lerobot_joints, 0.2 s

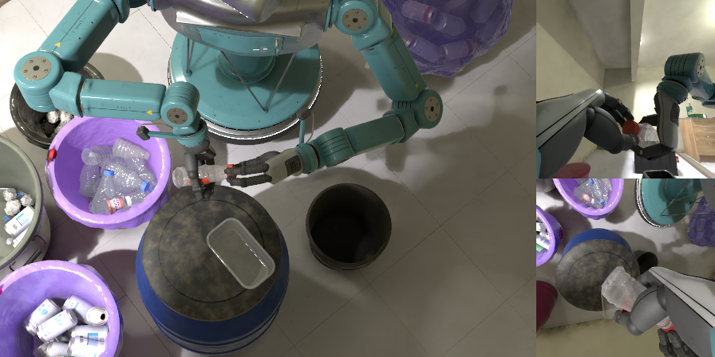R joints 124 29 -84 119 75 -76 -86, 601 -30 803, 87 20 -44, -49 28 -83, 1, tips 15 32 121, 21 55 121, 5 42 121. L joints 52 41 -32 129 65 -18 30, 557 29 843, 13 -94 -33, -69 15 -71, 22, tips 14 -28 124, 25 -65 125, 6 -65 125. Torso joints 21. Camera 1076 81 2366, -32 1 -95, -11 99 5
{"right_j1.pos": 123.9, "right_j2.pos": 29.0, "right_j3.pos": -83.9, "right_j4.pos": 118.7, "right_j5.pos": 75.2, "right_j6.pos": -75.8, "right_j7.pos": -85.9, "right_grip.pos": 1, "right_thumb_x.pos": 15.0, "right_thumb_y.pos": 32.1, "right_thumb_z.pos": 120.8, "right_index_x.pos": 20.7, "right_index_y.pos": 55.0, "right_index_z.pos": 121.2, "right_middle_x.pos": 4.9, "right_middle_y.pos": 41.7, "right_middle_z.pos": 120.8, "left_j1.pos": 52.2, "left_j2.pos": 40.9, "left_j3.pos": -32.3, "left_j4.pos": 128.9, "left_j5.pos": 65.4, "left_j6.pos": -18.3, "left_j7.pos": 30.2, "left_grip.pos": 23, "left_thumb_x.pos": 14.0, "left_thumb_y.pos": -28.1, "left_thumb_z.pos": 124.3, "left_index_x.pos": 24.9, "left_index_y.pos": -64.9, "left_index_z.pos": 125.2, "left_middle_x.pos": 6.3, "left_middle_y.pos": -64.8, "left_middle_z.pos": 125.3, "t1.pos": 21.0}

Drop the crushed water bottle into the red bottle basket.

{"right_j1.pos": 123.8, "right_j2.pos": 29.1, "right_j3.pos": -83.8, "right_j4.pos": 118.6, "right_j5.pos": 75.3, "right_j6.pos": -75.7, "right_j7.pos": -85.9, "right_grip.pos": 0, "right_thumb_x.pos": 16.5, "right_thumb_y.pos": 42.1, "right_thumb_z.pos": 118.8, "right_index_x.pos": 20.4, "right_index_y.pos": 49.0, "right_index_z.pos": 119.3, "right_middle_x.pos": 5.0, "right_middle_y.pos": 37.5, "right_middle_z.pos": 118.6, "left_j1.pos": 45.6, "left_j2.pos": 27.2, "left_j3.pos": -20.9, "left_j4.pos": 136.1, "left_j5.pos": 45.2, "left_j6.pos": -44.5, "left_j7.pos": 56.7, "left_grip.pos": 7, "left_thumb_x.pos": 17.9, "left_thumb_y.pos": -41.1, "left_thumb_z.pos": 121.3, "left_index_x.pos": 21.9, "left_index_y.pos": -55.9, "left_index_z.pos": 123.2, "left_middle_x.pos": 6.4, "left_middle_y.pos": -58.3, "left_middle_z.pos": 122.9, "t1.pos": 21.0}
